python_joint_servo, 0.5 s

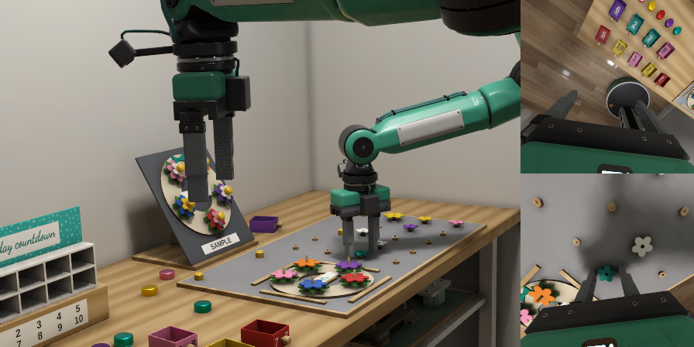R joints -13 29 -13 97 25 -77 70, 357 -353 30, 0 0 -100, -81 -58 0, 43. L joints 30 63 -44 116 64 -91 43, 467 362 310, 0 0 -100, 0 -100 0, 110. Torso joints 945. Base. Camera 236 1246 483, 19 -96 -18, -98 -19 -4
right.servo_j([-0.228, 0.508, -0.233, 1.696, 0.430, -1.350, 1.224])
right.gripper.move(0.043)
left.servo_j([0.524, 1.097, -0.773, 2.026, 1.123, -1.582, 0.744])
left.gripper.move(0.110)
torso.move(0.945)
base.move(0.000, 0.000, 0.000)

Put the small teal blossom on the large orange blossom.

right.servo_j([-0.233, 0.508, -0.231, 1.698, 0.431, -1.342, 1.222])
right.gripper.move(0.028)
